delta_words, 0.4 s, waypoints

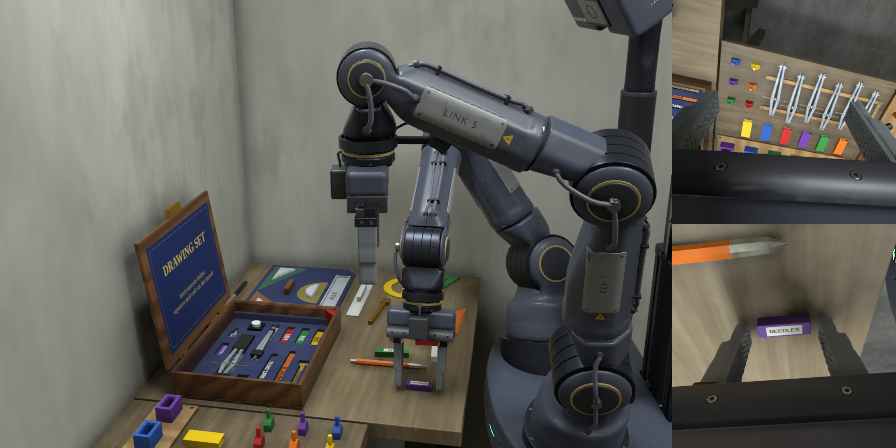R 123 676 1139, -6 97 -25, 98 0 -22, 58. L 33 351 890, 0 100 0, -8 0 -100, 110. Base. Camera 695, -1 33 94, 100 3 0

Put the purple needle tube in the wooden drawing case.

R near 1 tipaway 0 close 23 L right 0 tipaway 0 B500500500
